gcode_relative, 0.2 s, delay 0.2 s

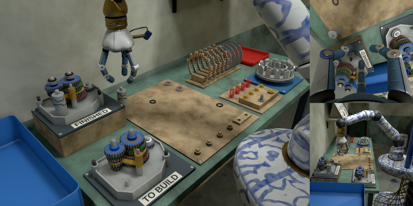R 494 342 180, 0 0 -100, -84 55 0, 47, tips 0 -32 147, 27 16 146, -27 15 146. Base. Camera -231 552 528, 79 -34 -51, -42 -91 -3

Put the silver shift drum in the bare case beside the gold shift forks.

G91 G1 X38.6 Y-8.5 Z-21.8 A0.3 B-0.2 C4.9 S44.3
M100 (thumb) 0.0 -0.2 0.8
M100 (index) 2.6 1.3 1.0
M100 (middle) -2.3 1.3 1.1
